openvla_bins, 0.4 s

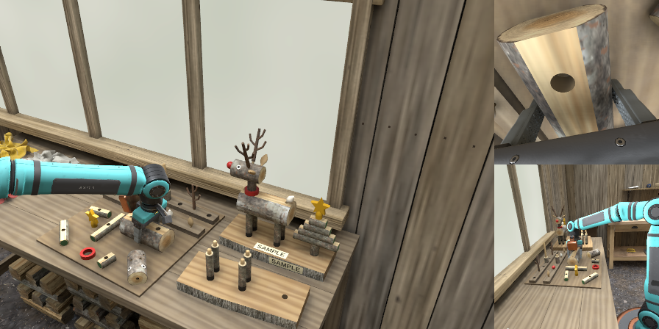R -330 221 1377, -23 76 60, -51 43 -74, 79. Base. Camera 930, 1 -86 -50

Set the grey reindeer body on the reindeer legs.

134 123 121 127 136 131 161 128 128 128
